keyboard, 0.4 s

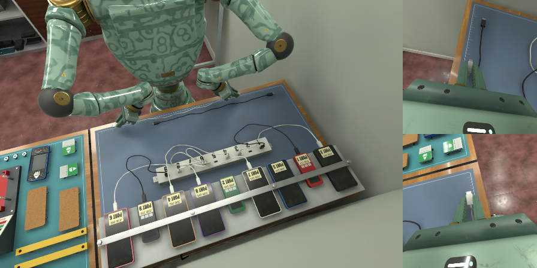R -373 786 478, -68 71 -21, -30 0 96, 15. L 155 786 638, 68 71 20, 28 1 -96, 11. Base. Camera 832, -1 88 47, 100 1 0

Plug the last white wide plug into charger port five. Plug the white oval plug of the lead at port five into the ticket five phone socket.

R> d1 r7 w1 x15 L> r7 s1 x11
